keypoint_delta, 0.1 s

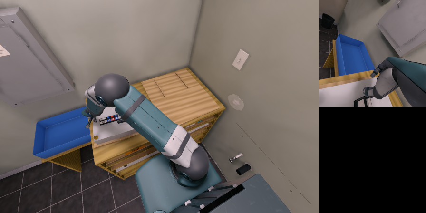R -449 743 436, -5 100 8, -87 -8 48, 20, tips 15 23 125, 15 72 125, 6 43 74. Base. Head -24 54. Camera 870, 0 81 59, 100 0 0

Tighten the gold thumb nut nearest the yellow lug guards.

R472505537515492553517495535t501499500i500499500m500500500 B500500500 E500500
